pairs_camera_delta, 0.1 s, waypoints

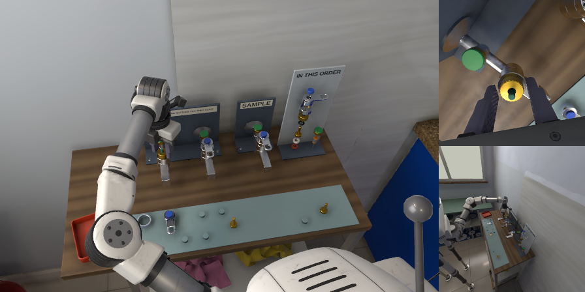R -163 13 1048, -2 64 77, 89 37 -28, 37. Base. Camera 924, 3 -64 -76

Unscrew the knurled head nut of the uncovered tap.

position x=+0 y=+1 z=+0 rotation rx=-0.7 ry=+15.2 rz=+18.1 | base forward=-1 left=+0 turn_left=+0.0
